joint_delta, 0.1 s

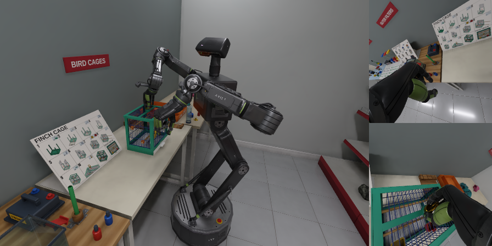R joints 123 13 -117 108 100 -99 159, 422 -106 282, 6 -1 -100, 27 -96 2, 19, tips 15 30 124, 21 63 125, 4 64 125, -13 58 121, -28 60 109. L joints 76 97 -50 122 88 -77 27, 376 411 353, -1 0 -100, -100 1 1, 10, tips 15 -29 125, 15 -64 126, 6 -43 74, -9 -40 66, -22 -39 60. Torso joints 468. Base. Camera 461 1068 691, -22 -88 -41, -97 23 5

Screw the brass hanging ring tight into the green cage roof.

R498499501498499499499485t503514496i499490497m500495498r500500500l500500500 L500500499499500501500499t500501500i500500500m500500500r500500500l500500500
